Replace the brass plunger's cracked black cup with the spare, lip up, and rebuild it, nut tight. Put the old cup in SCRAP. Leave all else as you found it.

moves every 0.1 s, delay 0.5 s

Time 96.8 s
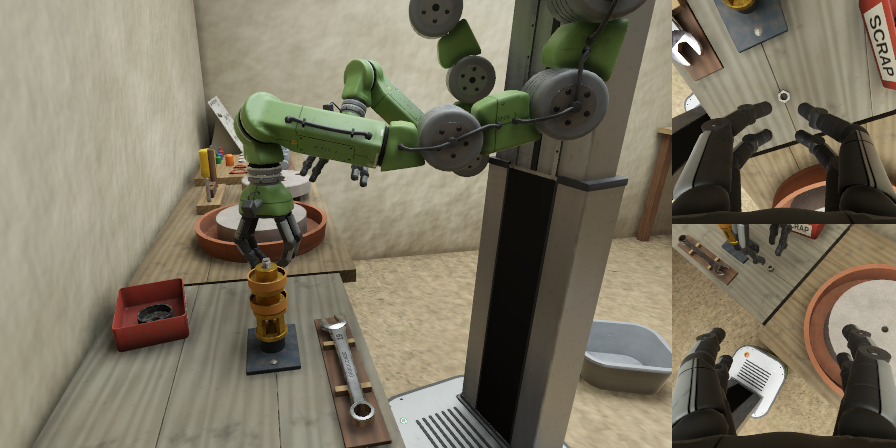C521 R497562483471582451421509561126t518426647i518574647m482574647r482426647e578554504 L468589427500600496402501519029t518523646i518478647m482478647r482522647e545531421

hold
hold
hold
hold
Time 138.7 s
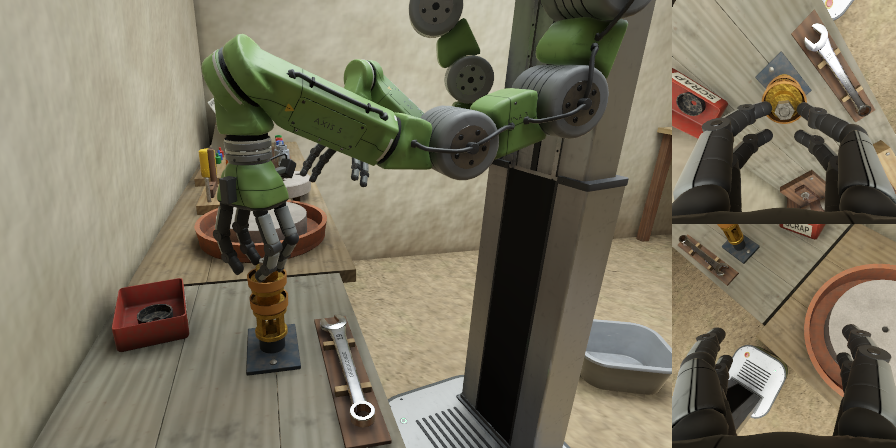C521 R497562483471582451421509561126t518426647i518574647m482574647r482426647e578554504 L472568384500600500589500455027t518522647i518478647m482479646r482521646e543529403

L508499505500447500500t500495500i500506500m500505500r500496500e504507503
L505499505500457500500
L503500504500472500500t500495500i500506500r500496500
L502500502500487500500t500495500i500506500m500505500r500496500
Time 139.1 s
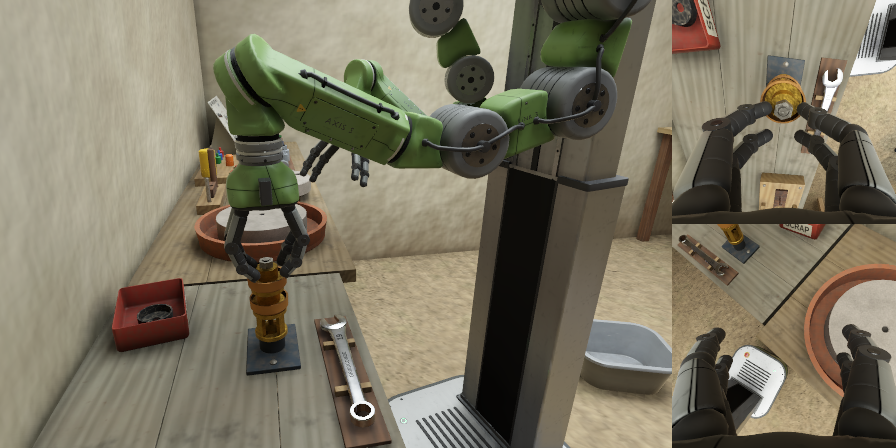C521 R497562483471582451421509561126t518426647i518574647m482574647r482426647e578554504 L475568384500600500596500526027t518522647i518478647m482479646r482521646e546529404

L501500500500502500500t500495500m500505500r500496500
L500500498500517500500t500499500i500502499r500496500
L499501496500531500500t500496498i500507497m500503499r500496499
L496501495500545500500t500490496i500516493m500511495r500489495
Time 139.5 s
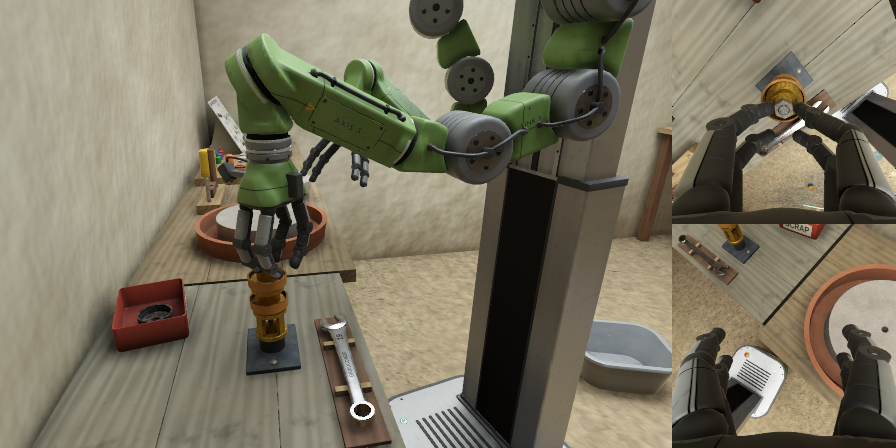C521 R497562483471582451421509561126t518426647i518574647m482574647r482426647e578555504 L478568386500600500553500585021t518518647i518482647m482482646r482519646e548531405

L494501496500555499500t500484493i500524489m500518491r500482491
L493501497500558499500t500483492i500526488m500518491r500482491
Re500501500 L493501499500558500500t500483492i500527488e496486499
L493501501500558500500r500487494
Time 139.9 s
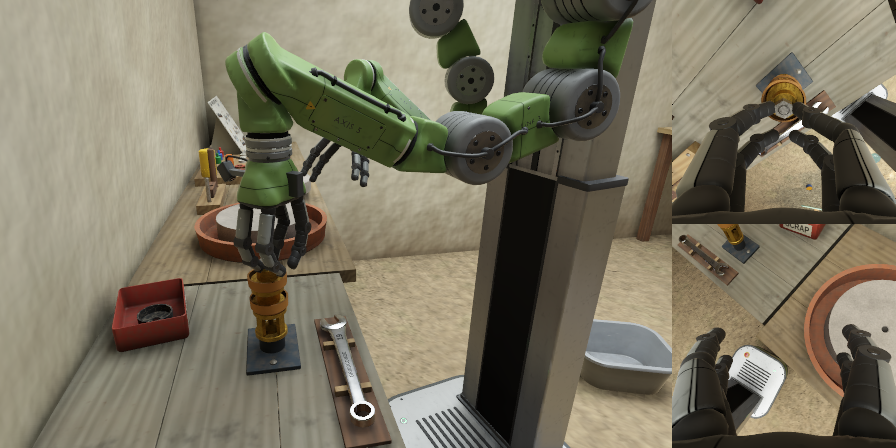C521 R497562483471582451421509561126t518426647i518574647m482574647r482426647e578555504 L478568386500600500557500582017t519516647i518483648m482487646r482514646e548531405

L493501503500559500500
L493501505500559500500
L494501506500558500500
L496501508500558499500
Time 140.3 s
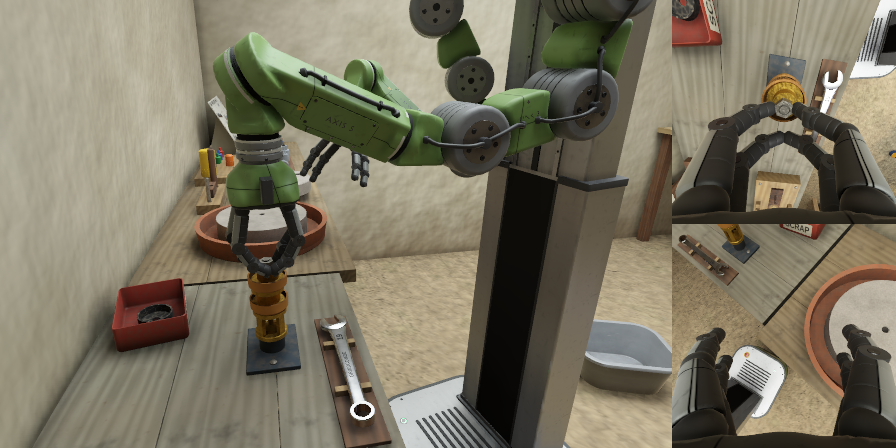C521 R497562483471582451421509561126t518426647i518574647m482574647r482426647e578555504 L475568384500600500595500531015t519515647i518484647m482495643r482506643e546527404

L497501509500559499500
L499501509500558500500
L501501510500558500500e503490504
Re502498500 L503501510500558500500e504488505
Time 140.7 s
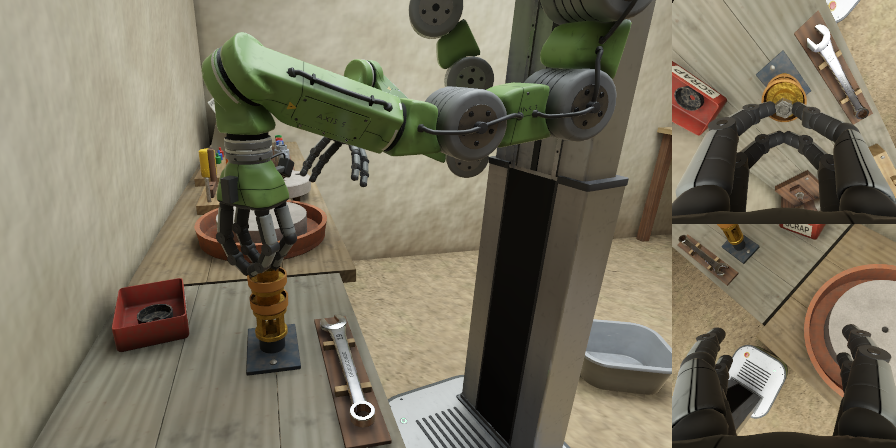C521 R497562483471582451421509561126t518426647i518574647m482574647r482426647e578555504 L471568384500600500581500442015t519515647i518484647m482495643r482506643e545522404

L505501509500559500500
L506501508500558500500
L508501507500558500500
L509501505500558500500
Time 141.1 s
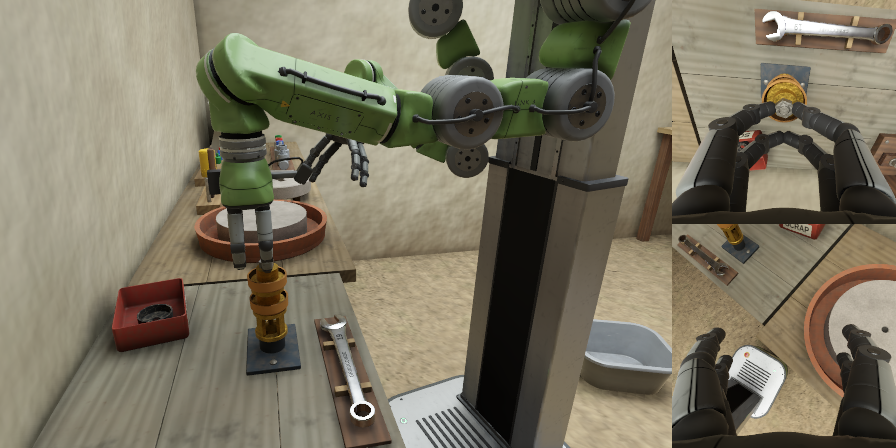C521 R497562483471582451421509561126t518426647i518574647m482574647r482426647e578555504 L469568387500600500512500401015t519515647i518484647m482495643r482506643e543518405

L510501504500558500500
L510501502500558500500e509502502
L510501500500558500500e508507501
L510501498500558500500e508506501
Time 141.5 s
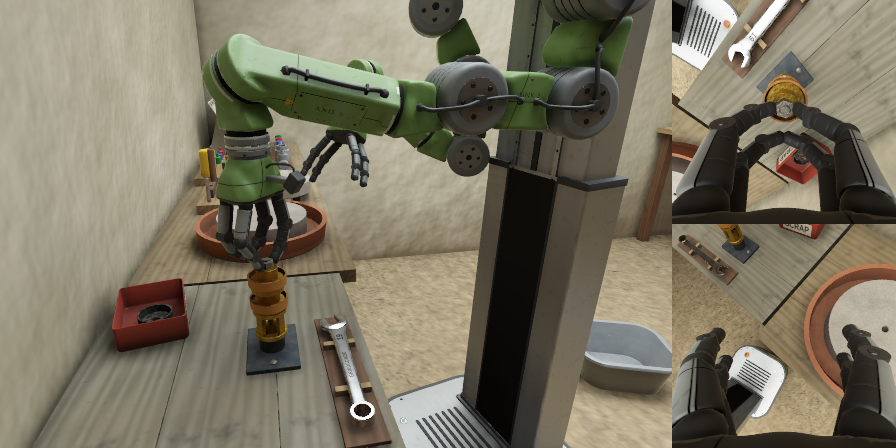C521 R497562483471582451421509561126t518426647i518574647m482574647r482426647e578554504 L470568391500600500435500424015t519516647i518484647m482495643r482506643e545514406

L509501497500553500500t499483493i500524489m500511495r500489495e508504500
L507500497500543500500t499491496i500513494m500501499r500499499e506504499
L505500497500529500500t499501499i500500499m500489503r500510503
L503500499501514500500t499506500i500494500m500484504r500515504
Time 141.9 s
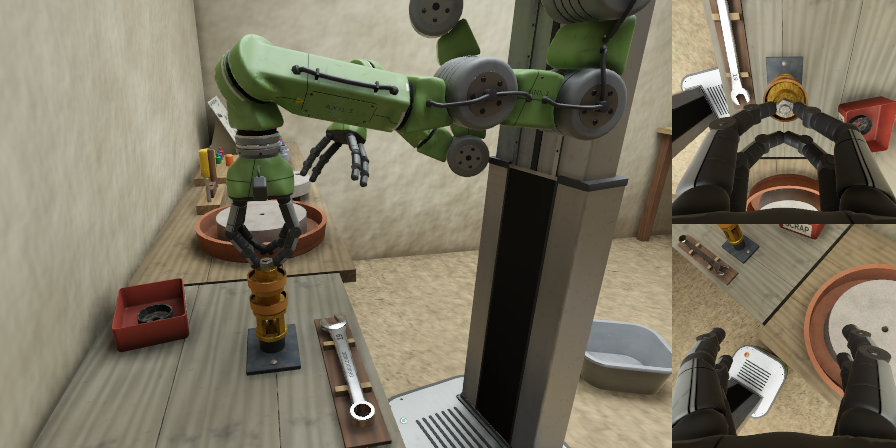C521 R497562483471582451421509561126t518426647i518574647m482574647r482426647e578554504 L474568393500600500400500496015t519516647i518485647m482495643r482506643e548512408

Lt499506500i500493500m500486503r500514503
Lt499505500i500493500
Li500497500
Lt499500500
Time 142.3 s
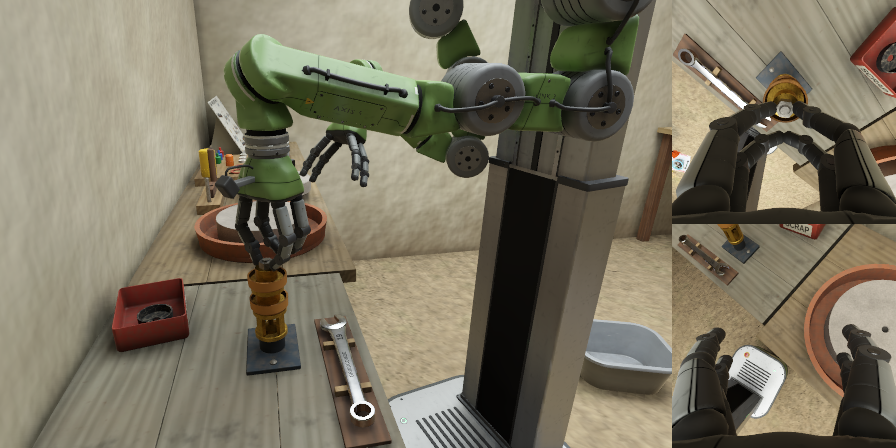C521 R497562483471582451421509561126t518426647i518574647m482574647r482426647e578555504 L477568391500600499420500561016t520516647i518484647m482494643r482507643e551514408

Lt500499500i500501500
L500500500
hold
hold
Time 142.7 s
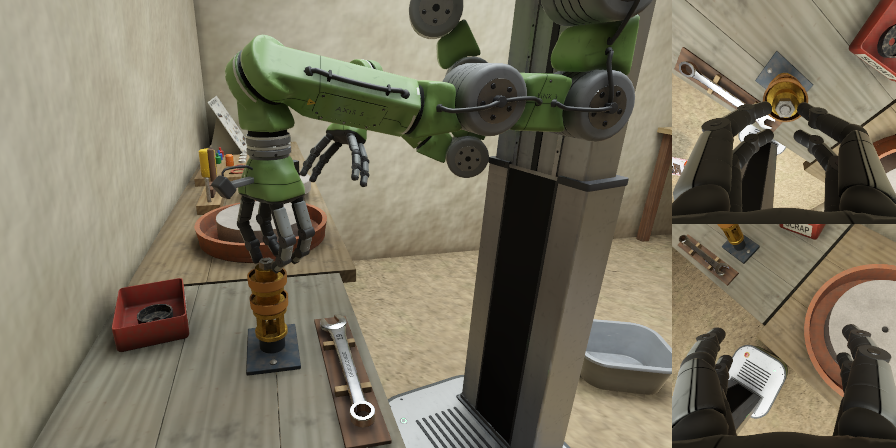C521 R497562483471582451421509561126t518426647i518574647m482574647r482426647e578555504 L477568391500600500425500566028t518522647i518478647m482480646r482520646e552514408

L501490500500499500500t500502500i500498500m500497500r500503500
L503481499500497500500t500505500i500495500m500494500r500505500
L508478493499493501500r500505500e504497498
Re501498500 L516483487500488500500e509506497
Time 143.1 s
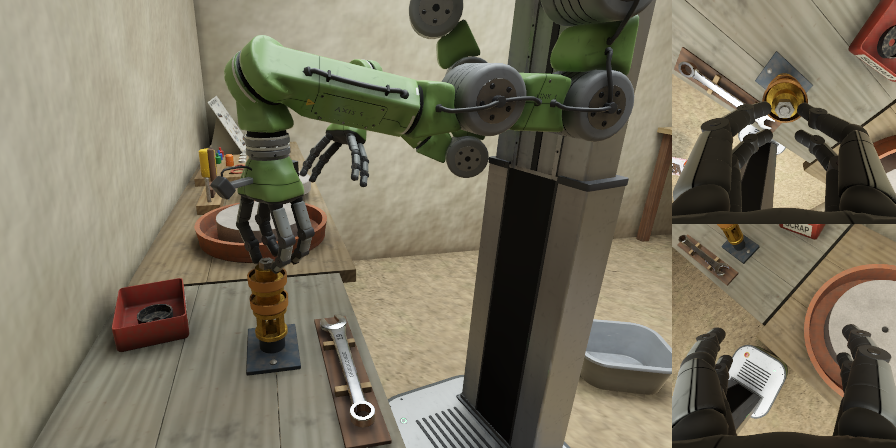C521 R497562483471582451421509561126t518426647i518574647m482574647r482426647e578555504 L477568391500600500425500566028t518522646i518478647m482479647r482522646e552514408

L525498480500481500500e515514495
L531514475500476500500e522518495
Re500499500 L534528473500473499500e524524496
L532532473500472499500
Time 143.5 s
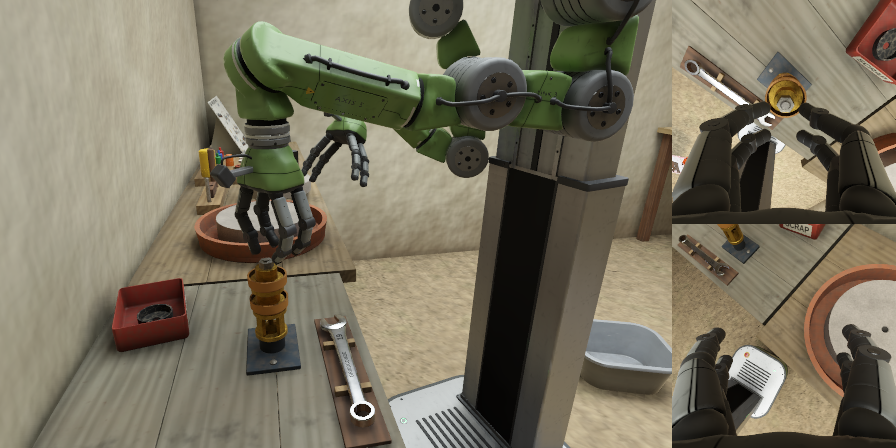C521 R497562483471582451421509561126t518426647i518574647m482574647r482426647e578555504 L477564391500600500423500564033t518525647i518476647m482476647r482525646e552513408

L530537476500471499500
L527540478500472500500
L523540482499475500500
L519538486499479500500
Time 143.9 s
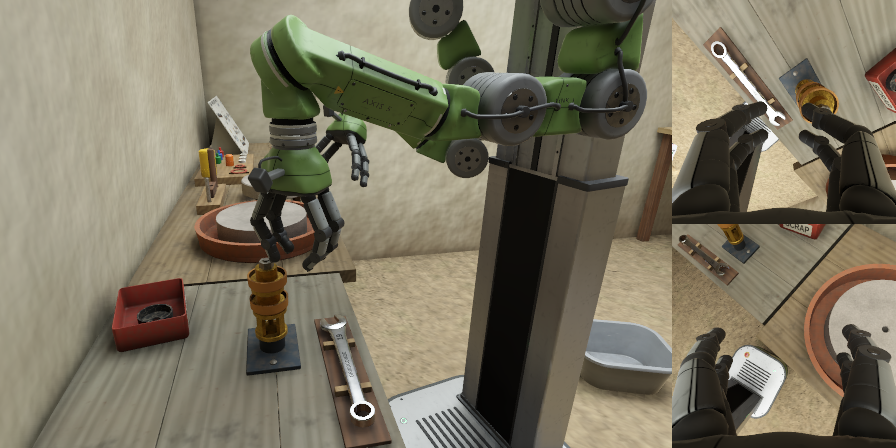C521 R497562483471582451421509561126t518426647i518574647m482574647r482426647e578555504 L488565382499600500408499539038t518527646i518473647m482473647r482527646e558518406

L512530492500486500500
L506520496500493500500
L502510499
hold
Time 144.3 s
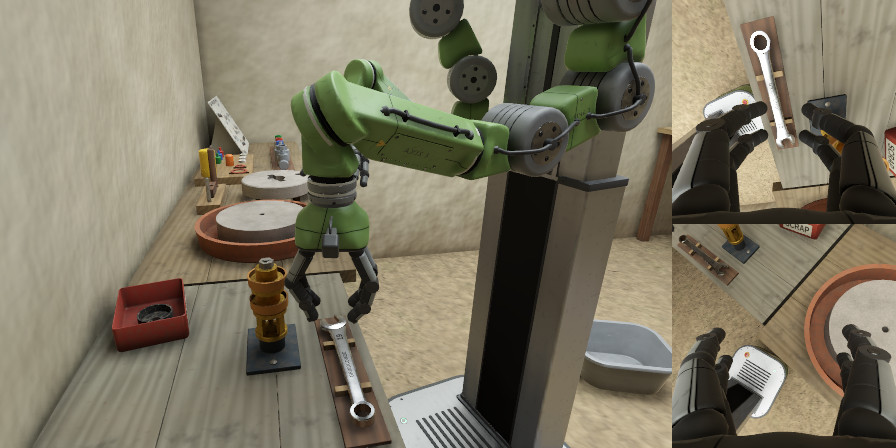C521 R497562483471582451421509561126t518426647i518574647m482574647r482426647e578554504 L499581372500600501400500499038t518527646i518473647m482473647r482527646e567528405

hold
hold
hold
hold
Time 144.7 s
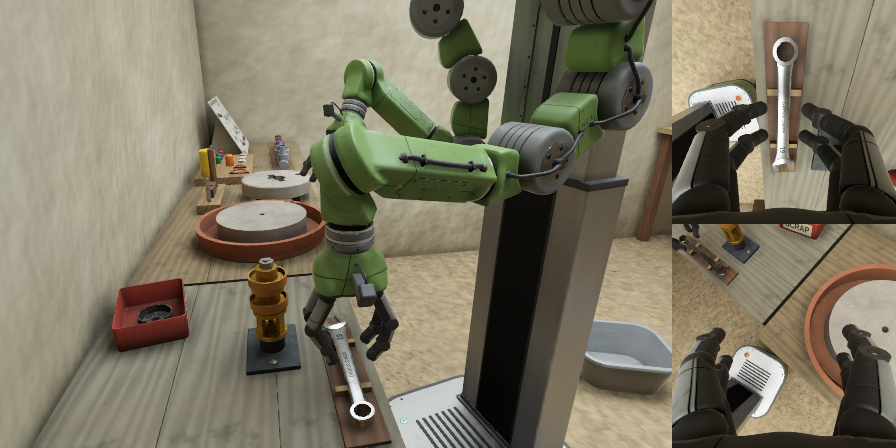C521 R497562483471582451421509561126t518426647i518574647m482574647r482426647e578554504 L504592369500600501402500482038t518527646i518473647m482473647r482527646e571535405

hold
L501499501
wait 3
L500505504t500495500i500505500m500505500r500495500
L500511507t500496499i500506499m500506499r500494499
L499516508t500499500i500502500m500502500r500498500
L500518507t500498499i500503499m500503499r500497499
L500516505t500492498i500511497m500511497r500489497
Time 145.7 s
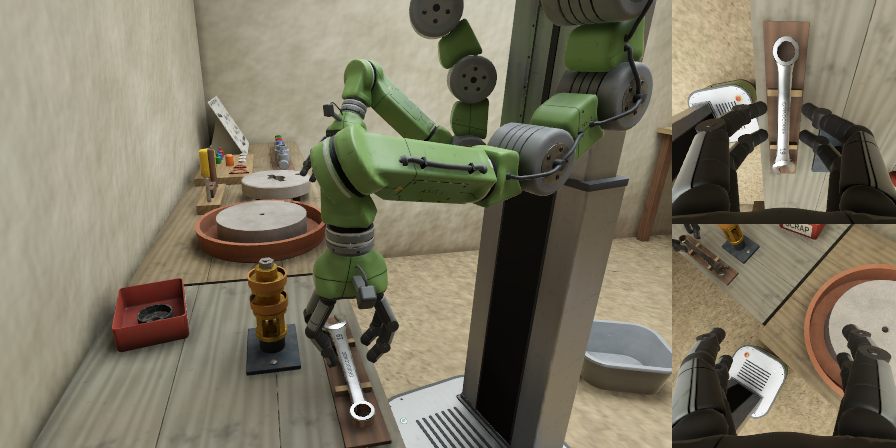C521 R497562483471582451421509561126t518426647i518574647m482574647r482426647e578554504 L504592369500600500402500482038t518527646i518473647m482473647r482527646e571536405

L501514502t500499500i500502500m500502500r500498500
L501511501t500495499i500509498m500509498r500491498
L501508501t500503502i500494502m500495502r500505502
Li500495501
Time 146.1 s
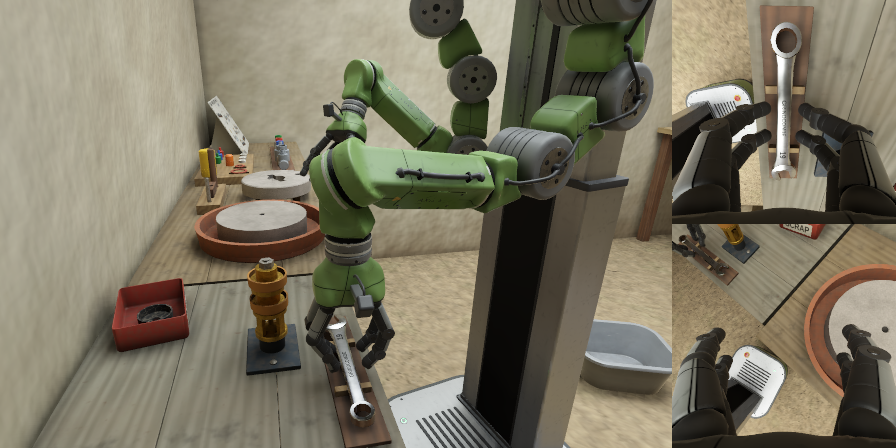C521 R497562483471582451421509561126t518426647i518574647m482574647r482426647e578554504 L503598371500600500402500482030t518524646i518477646m482477646r482523646e572537406

Lt500504502i500493502m500494502r500506502
Li500494502m500494502r500506502
L501503500t500504501
L501502500t501504501i500496501m500495501r500505501
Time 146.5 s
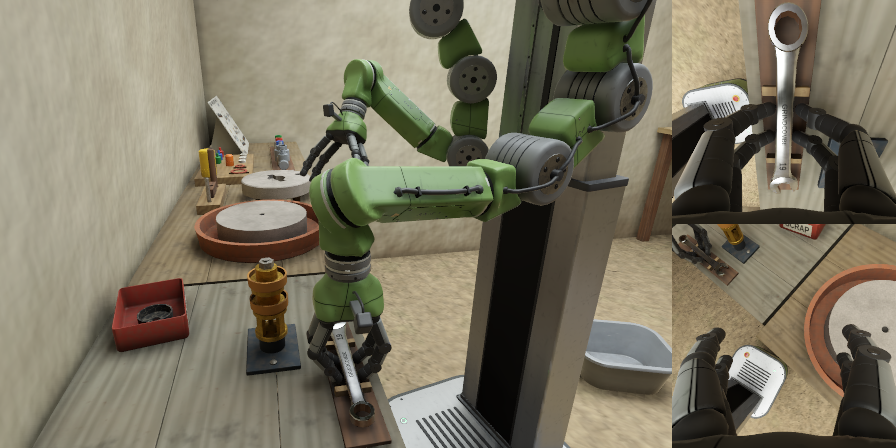C521 R497562483471582451421509561126t518426647i518574647m482574647r482426647e578554504 L503603372500600500402500482019t518519645i518484645m482483645r482517645e572540407

L502500500i500496501m500495501
L502498500m500495501
L501497500r500503501
Lt500499500i500500501m500501500r500499500
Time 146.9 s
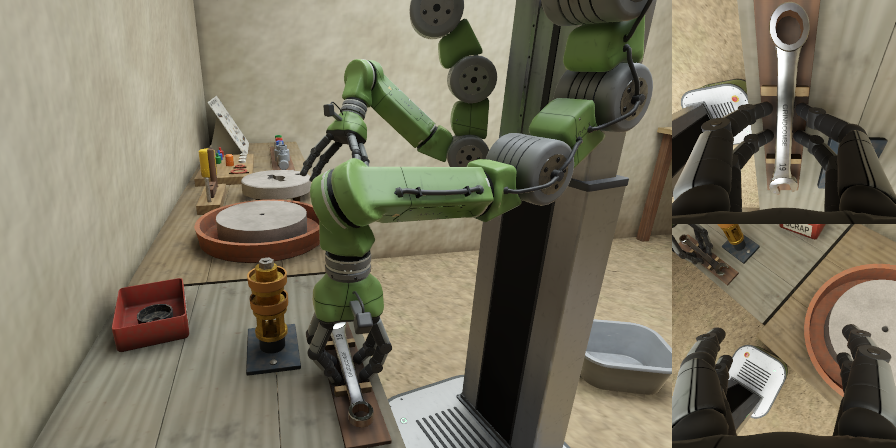C521 R497562483471582451421509561126t518426647i518574647m482574647r482426647e578554504 L503603372500600500402500482025t518521646i518479646m482480646r482521646e572540407

Li500502500r500498500
Lt499498499m500503499r500497499
Lt499496499i500505499m500504499r500496499
Lt500496499i500506498m500505499r500495499
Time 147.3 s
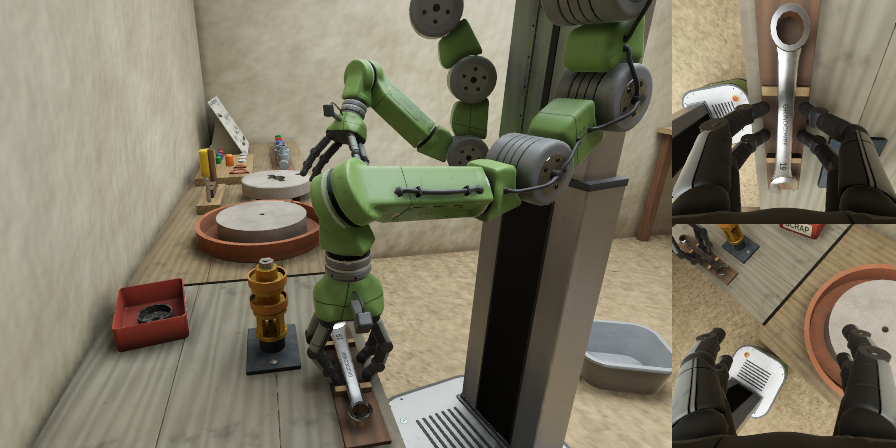C521 R497562483471582451421509561126t518426647i518574647m482574647r482426647e578554504 L503603372500600500402500482032t519524647i518476647m482475647r482524647e572540407

Lt500489497i500517494m500516495r500484495
Lt500499500i500502500m500501500r500499500
Lt500492497i500511496m500511496r500489496
Lt500482492i500525488m500524489r500475488
Lt500472485i500539476m500538477r500461476
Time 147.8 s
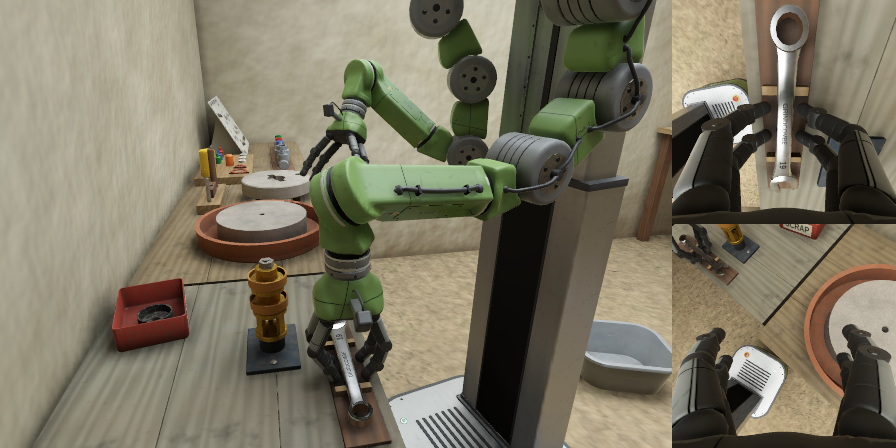C521 R497562483471582451421509561126t518426647i518574647m482574647r482426647e578554504 L503602372500600500402500482026t518521646i518479647m482478646r482522646e572540407

Li500537477r500463477
Lt500471484i500539474m500539475r500460474
Lt500469481i500542470m500541471r500458470
Lm500542470r500457470
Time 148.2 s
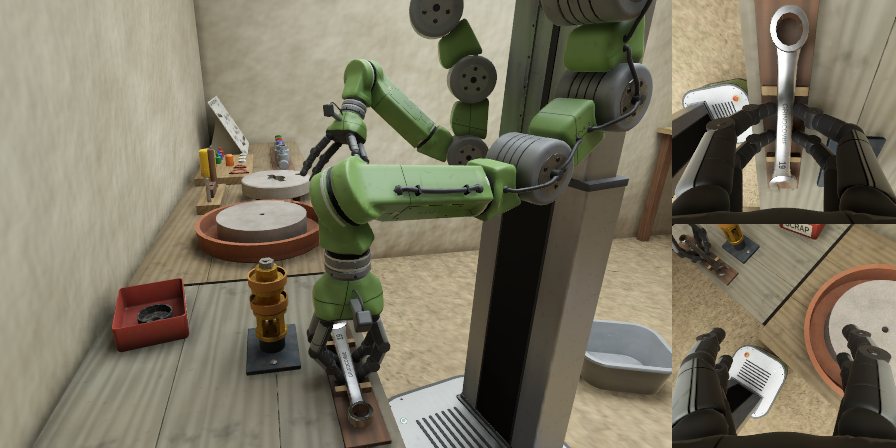C521 R497562483471582451421509561126t518426647i518574647m482574647r482426647e578554504 L503602372500600500402500482015t518516645i518485645m482484645r482516645e572540407

Li500543469
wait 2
L501491501
L501482500
L500469499
L499460498500499500500
L497455496500496500500
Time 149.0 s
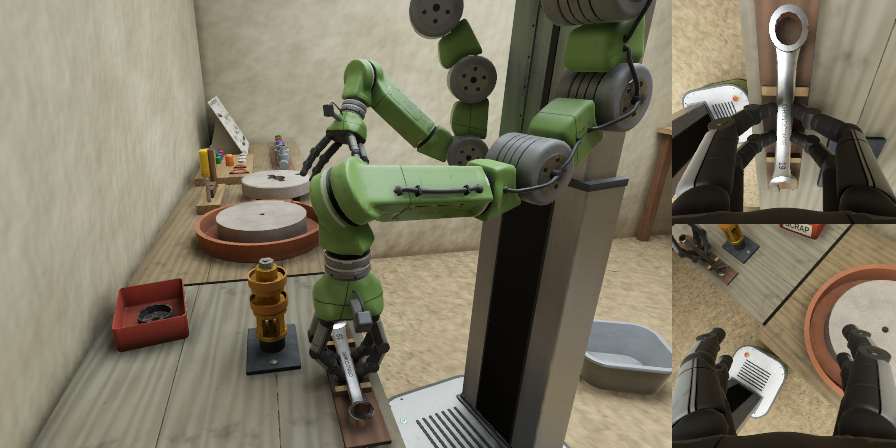C521 R497562483471582451421509561126t518426647i518574647m482574647r482426647e578554504 L503602372500600500402500482012t518514645i518486644m482485644r482514645e572540407

L496456493500493500500
L494459491500488500500
L493462490500484500500
L492464489500482499500
